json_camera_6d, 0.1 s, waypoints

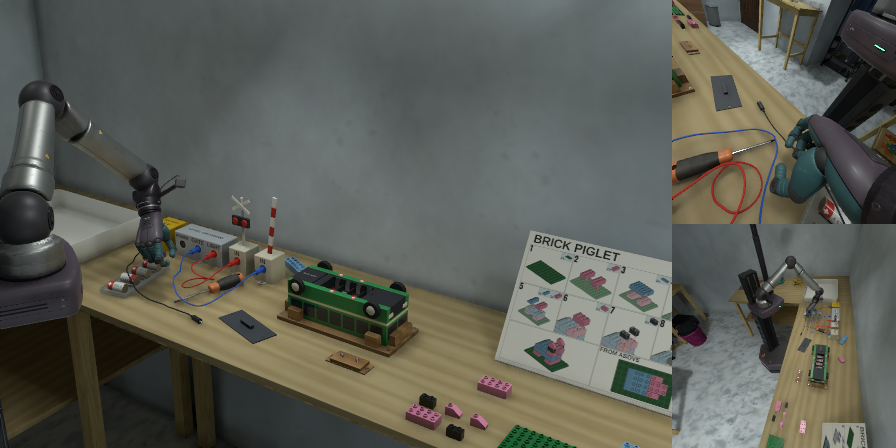R -426 100 2039, 37 85 37, -11 43 -90, 15, tips 18 26 106, 17 68 107, 6 43 74, -10 40 66, -22 39 60. Base. Camera 943, 0 -93 -37
{"arm": {"position": [-0.426, 0.100, 2.039], "rotation": [0.923, -0.291, -0.253, -0.110, 0.432, -0.895], "gripper": 0.015, "thumb": [0.018, 0.026, 0.106], "index": [0.017, 0.068, 0.107], "middle": [0.006, 0.043, 0.074], "ring": [-0.010, 0.040, 0.066], "little": [-0.022, 0.039, 0.060]}, "base": [0.000, 0.000, 0.000]}

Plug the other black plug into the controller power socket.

{"arm": {"position": [-0.374, 0.149, 1.942], "rotation": [0.754, -0.166, -0.636, -0.568, 0.323, -0.757], "gripper": 0.015, "thumb": [0.018, 0.025, 0.106], "index": [0.016, 0.068, 0.108], "middle": [0.006, 0.043, 0.073], "ring": [-0.010, 0.040, 0.066], "little": [-0.021, 0.039, 0.059]}, "base": [0.000, 0.000, 0.000]}
